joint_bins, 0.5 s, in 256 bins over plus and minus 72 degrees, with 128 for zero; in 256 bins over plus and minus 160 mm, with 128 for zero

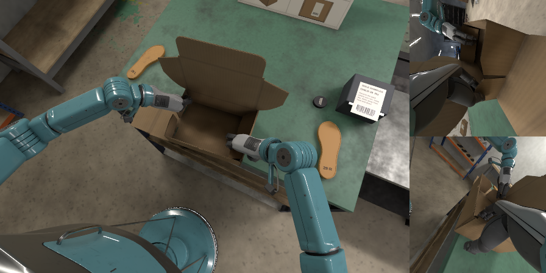R joints 49 34 -51 84 82 -64 -54, 497 -132 36, 7 5 -100, 13 99 6, 61, tips 15 11 125, 21 84 125, 4 90 125. L joints 44 34 -50 92 55 -42 -58, 573 118 60, 63 2 -77, -8 100 -5, 0, tips 14 -40 124, 22 -51 126, 5 -52 125. Torso joints 360. Base. Camera 309 -160 707, 26 22 -94, 45 -89 -8

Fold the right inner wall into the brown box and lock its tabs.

132 122 128 116 136 121 104 146 128 131 128 128 128 128 128 128 128 128 128 128 128 128 128 128 0 128 128 128 128 128 128 128 128 128 128 128 128 128
